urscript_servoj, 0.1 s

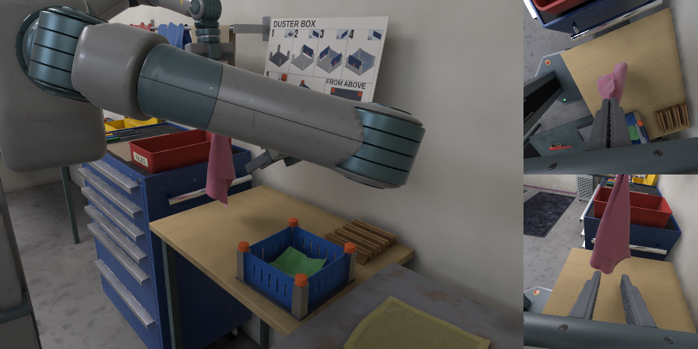R joints 70 48 -89 111 116 -41 -56, 514 -39 1083, -11 81 -57, 99 13 0, 35. L joints 119 40 -112 123 -70 69 -20, 488 143 1226, -1 -14 -99, 99 -10 0, 2. Torso joints 876. Base. Camera -32 -847 1428, 54 77 -36, 82 -57 1
servoj([1.2303, 0.8327, -1.5517, 1.9372, 2.0262, -0.7124, -0.9787]) # right
rq_move(186) # right
servoj([2.0830, 0.7023, -1.9472, 2.1479, -1.2164, 1.2093, -0.3514]) # left
rq_move(250) # left
set_torso([0.876])
set_base([0.000, 0.000, 0.0000])

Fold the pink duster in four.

servoj([2.1108, 0.7463, -1.9753, 2.2172, -1.2485, 1.1891, -0.1648]) # left
rq_move(246) # left
set_base([0.000, 0.000, 0.0003])
